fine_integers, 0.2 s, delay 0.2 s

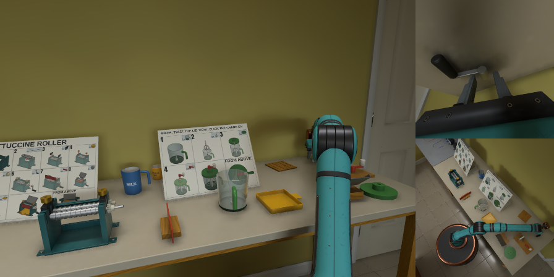R 695 -768 28, 41 -28 -86, 56 83 0, 38. Base. Camera -170 430 472, 84 -49 -23, -51 -86 -3
69515,-76839,2839,7777,25138,-2099,3778,0,0,0

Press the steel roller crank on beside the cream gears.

69829,-77078,1947,7772,25138,-2100,3778,0,1,1
